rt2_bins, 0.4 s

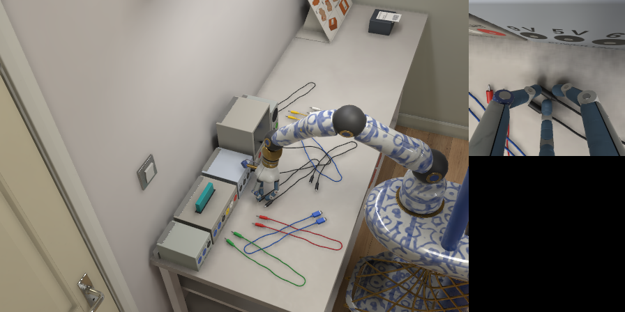R 594 131 838, 11 25 -96, -38 -88 -28, 20, tips 0 -18 146, 16 9 147, -15 9 147. Base. Camera 68 1230 2287, 35 -61 -71, -90 -43 -8

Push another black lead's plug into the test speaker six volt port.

0 129 132 128 123 131 128 218 128 128 128 128 128 128 128 128 128 128 128 128
